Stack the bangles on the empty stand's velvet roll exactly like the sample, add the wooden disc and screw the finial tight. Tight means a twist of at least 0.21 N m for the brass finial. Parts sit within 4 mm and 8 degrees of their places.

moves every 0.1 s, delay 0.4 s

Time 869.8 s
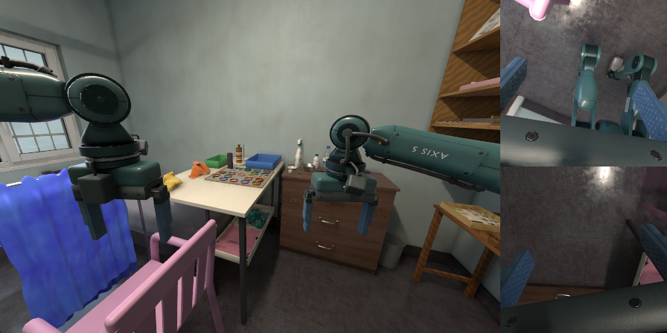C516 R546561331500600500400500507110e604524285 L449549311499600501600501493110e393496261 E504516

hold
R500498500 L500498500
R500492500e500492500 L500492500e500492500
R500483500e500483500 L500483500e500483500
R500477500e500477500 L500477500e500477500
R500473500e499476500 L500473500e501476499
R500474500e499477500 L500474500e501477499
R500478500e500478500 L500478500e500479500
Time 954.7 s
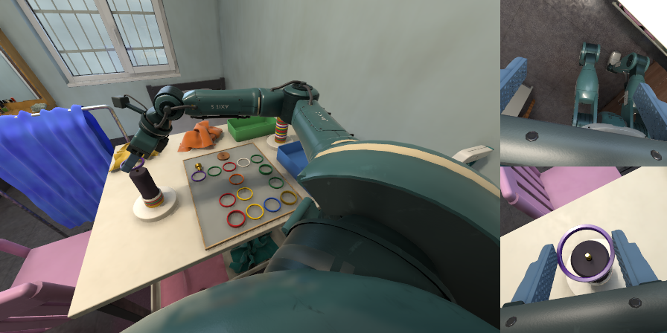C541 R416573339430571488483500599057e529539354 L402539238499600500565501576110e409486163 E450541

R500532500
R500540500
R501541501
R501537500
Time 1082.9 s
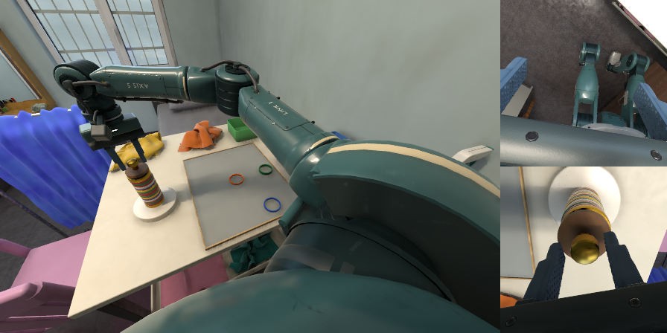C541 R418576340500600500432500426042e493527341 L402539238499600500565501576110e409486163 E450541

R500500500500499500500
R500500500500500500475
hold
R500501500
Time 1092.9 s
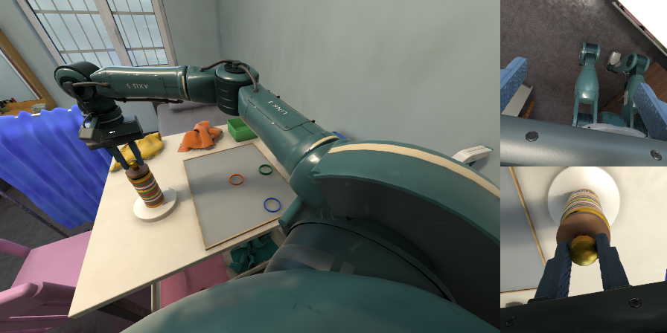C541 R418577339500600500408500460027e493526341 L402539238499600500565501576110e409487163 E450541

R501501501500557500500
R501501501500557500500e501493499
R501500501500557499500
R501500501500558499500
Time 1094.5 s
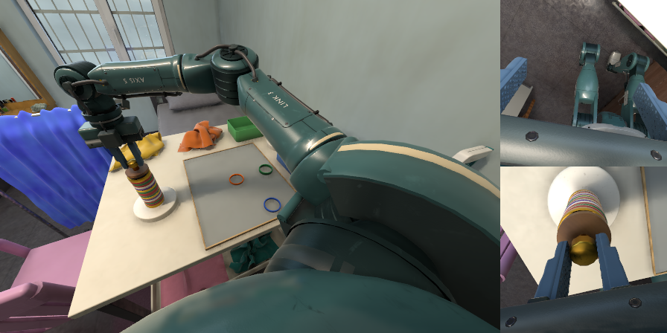C541 R418577340500600500597500525027e493519340 L402539238499600500565501576110e409486163 E450541

R500500500500555500500
R500500500500547500500
R500500500500537500500
R500500500500521500500
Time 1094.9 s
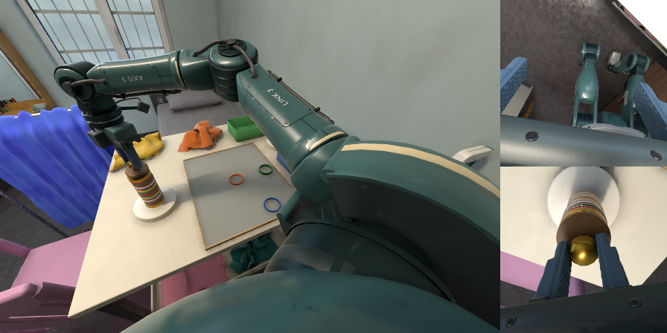C541 R418577340500600500584500446027e493517338 L402539238499600500565501576110e409486163 E450541

R500500500500508500500
hold
hold
R500500500500500500514
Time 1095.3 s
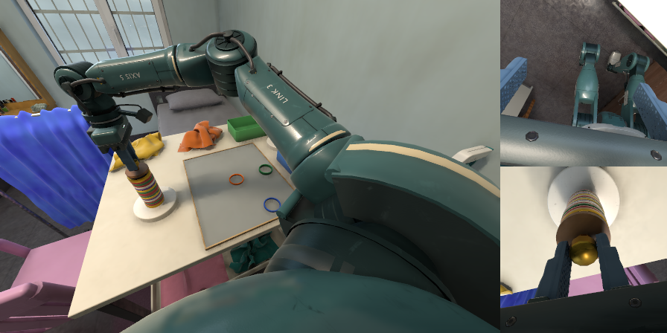C541 R418577340500600500531500405027e493514337 L402539238499600500565501576110e409486163 E450541

hold
hold
hold
R500500500500497500500
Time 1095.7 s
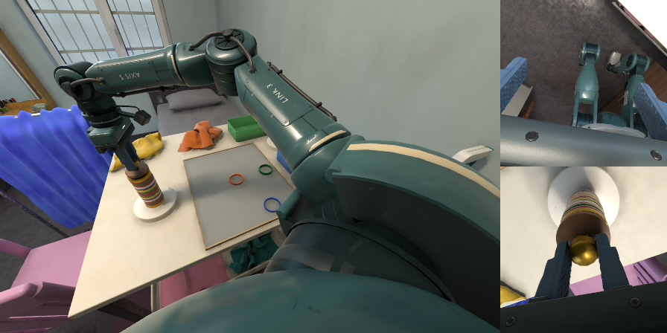C541 R418577339500600500524500403027e493514337 L402539238499600500565501576110e409486163 E450541

R500500500500487500500
R500500501500474500500
R500500501500461500500
R500500500500453500500
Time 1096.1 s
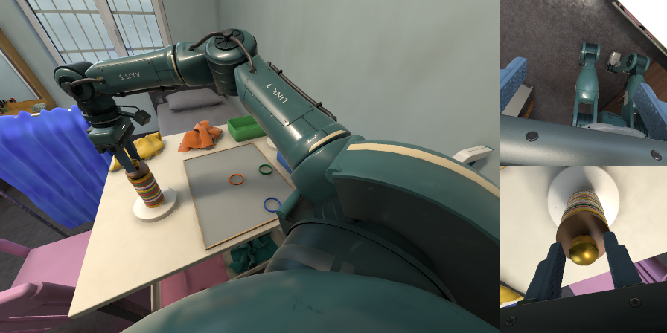C541 R418577339500600500523500403041e493514337 L402539238499600500565501576110e409487163 E450541

R500500500500448500500
R500500500500447500500
R500500500500447500500
R500500500500448500500
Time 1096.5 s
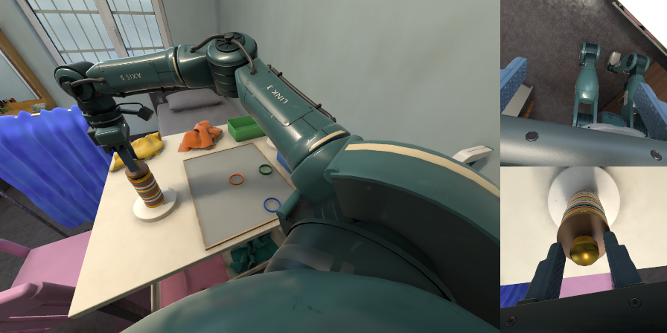C541 R418577340500600500548500412041e493516338 L402539238499600500565501576110e409487163 E450541

R500500500500448500500
R500501500500448500500
R500500500500447500500
R500500500500447500500e500500500
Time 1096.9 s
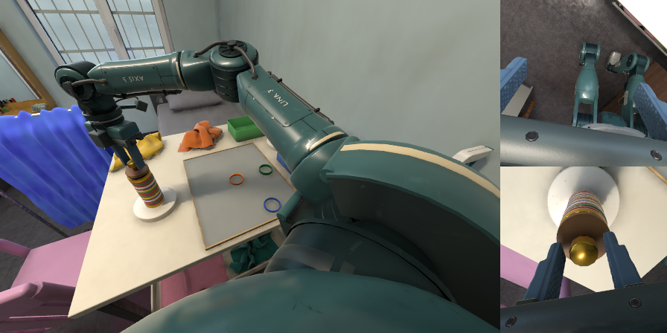C541 R418577340500600500595500469041e493518339 L402539238499600500565501576110e409487163 E450541

R500500500500447500500
R500500500500448500500
R500500500500448500500
R500500500500447500500
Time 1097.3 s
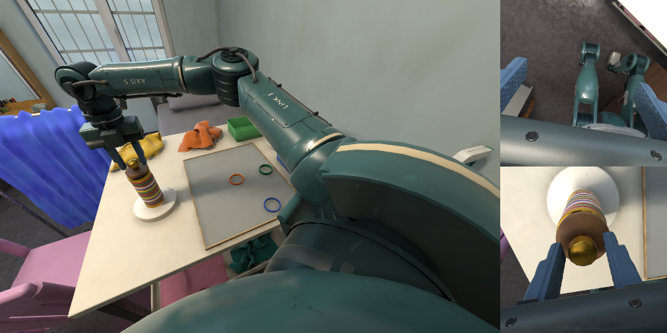C541 R418577340500600500586500552041e493521340 L402539238499600500565501576110e409486163 E450541

R500500500500447500500
R500500500500448500500
R500500500500447500500
R500500500500447500500
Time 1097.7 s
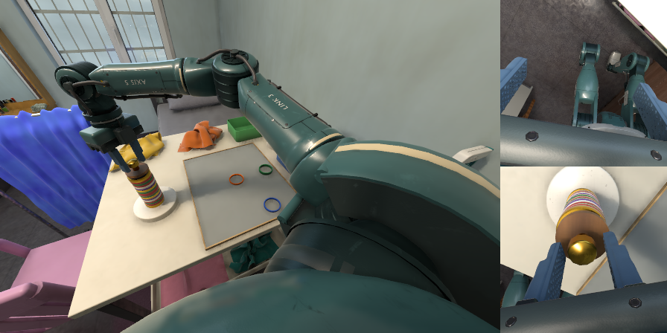C541 R418577340500600500526500597041e493522340 L402539238499600500565501576110e409486163 E450541

R500500500500447500500
R500500500500447500500
R500500500500447500500
R500501500500447500500
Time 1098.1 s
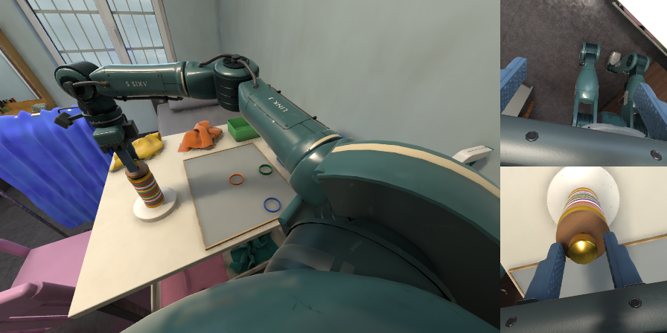C541 R418577340500600500460500592041e493524341 L402539238499600500565501576110e409486163 E450541

R500500500500447500500
R500500500500449499500e499499499
R500500500500456499500
R499500500500466500500
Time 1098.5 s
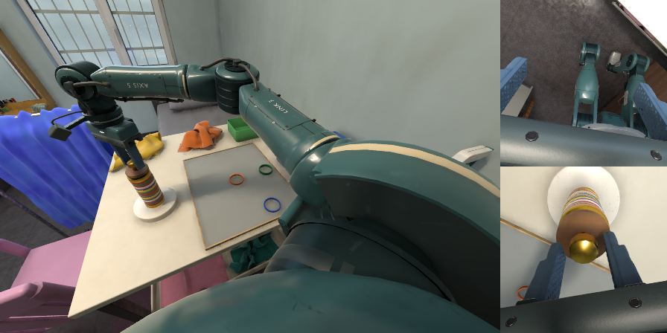C541 R418577340500600500404500529041e493526341 L402539238499600500565501576110e409486163 E450541

R500500500500481500500
R500500500500493500500
hold
R500500500500500500477
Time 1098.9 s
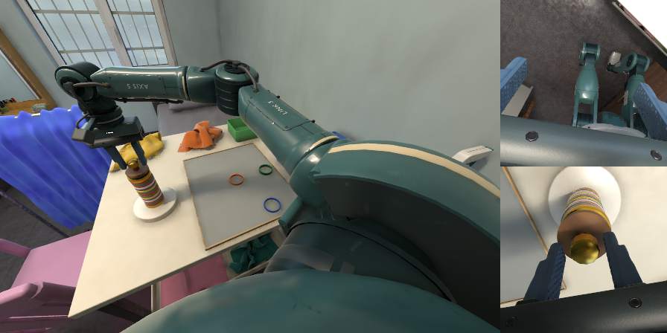C541 R418577340500600500409500458041e493526341 L402539238499600500565501576110e409487163 E450541

R500501500
hold
hold
hold
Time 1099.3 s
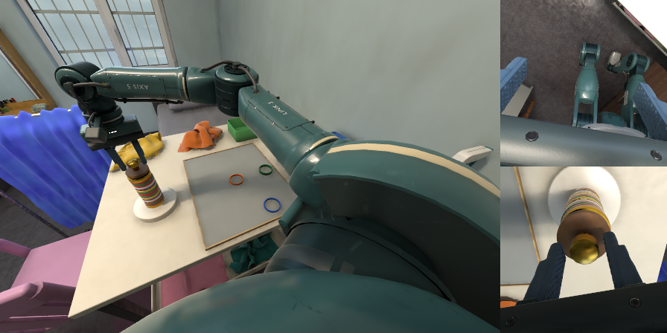C541 R418577340500600500418500443041e493527341 L402539238499600500565501576110e409487163 E450541

hold
hold
hold
R501501500500503500500
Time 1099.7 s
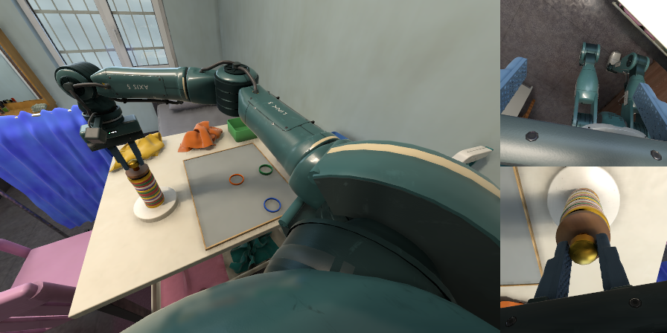C541 R418577340500600500418500443027e493527341 L402539238499600500565501576110e409487163 E450541

R501501500500513500500
R501501500500526500500
R501501500500540500500
R501501500500550500500
R501501500500554500500
R500501500500554500500
R500501500500555500500
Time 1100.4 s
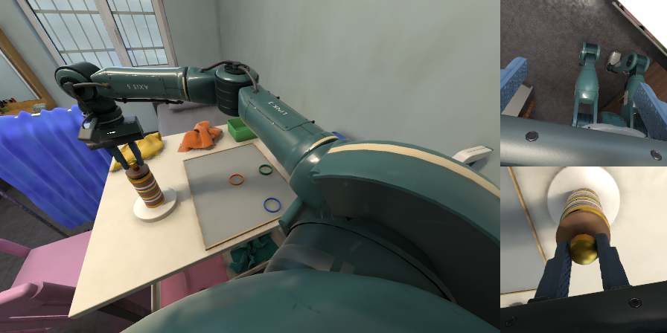C541 R418577340500600500409500459027e493527341 L402539238499600500565501576110e409487163 E450541

R500501500500555500500e501495499
R500501500500554500500
R500501500500554500500
R500501500500554500500
